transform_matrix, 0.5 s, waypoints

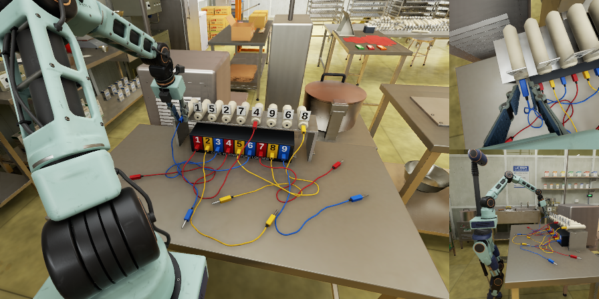R 655 117 1031, 36 -3 -93, -8 -100 0, 25. Base. Camera -110 -181 1465, 79 13 -60, 14 -99 -3
matrix: 0.931 -0.084 0.357 0.655 -0.078 -0.996 -0.031 0.117 0.358 0.001 -0.934 1.031; gripper: 0.025
base: 0.000 0.000 0.000

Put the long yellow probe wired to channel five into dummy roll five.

matrix: 0.930 -0.084 0.357 0.656 -0.078 -0.996 -0.032 0.116 0.358 0.002 -0.934 1.030
